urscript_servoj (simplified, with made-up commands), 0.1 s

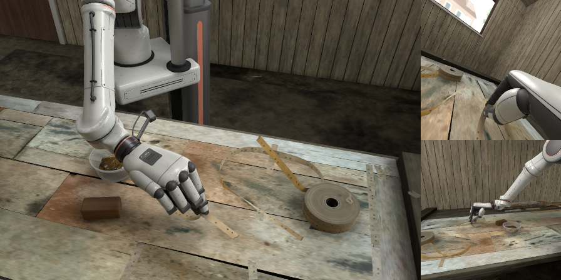R joints -64 47 85 -65 -57 76, 192 770 73, -32 44 -84, -26 81 53, 0, tips 21 53 178, 24 73 178, 9 64 92, -14 60 82, -31 59 74. Torso joints 416. Camera 450 1253 733, -39 -66 -64, -86 50 1
servoj([-1.1204, 0.8127, 1.4887, -1.1370, -0.9880, 1.3205])
rq_move(255)
set_thumb([0.021, 0.053, 0.178])
set_index([0.024, 0.073, 0.178])
set_middle([0.009, 0.064, 0.092])
set_ring([-0.014, 0.060, 0.082])
set_little([-0.031, 0.059, 0.074])
set_torso([0.416])

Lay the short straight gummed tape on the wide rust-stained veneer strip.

servoj([-1.1275, 0.8685, 1.4564, -1.1199, -0.9846, 1.2998])
set_thumb([0.022, 0.064, 0.174])
set_index([0.025, 0.063, 0.175])
set_middle([0.009, 0.064, 0.091])
set_little([-0.030, 0.059, 0.074])
